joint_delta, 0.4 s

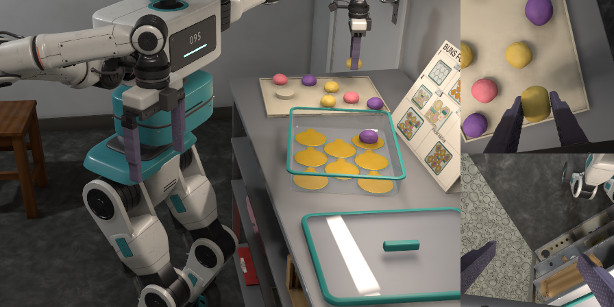R joints 2 110 19 116 -63 99 -148, 324 -391 271, 0 0 -100, 0 100 0, 128. L joints 89 93 -89 65 90 -89 -2, 309 714 102, 1 1 -100, -45 89 0, 40. Torso joints 336. Base. Camera 1018 -1239 901, -46 74 -49, 85 53 0

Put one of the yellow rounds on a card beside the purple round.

R500499500500500500500500 L498467544676492455708499 B500500500
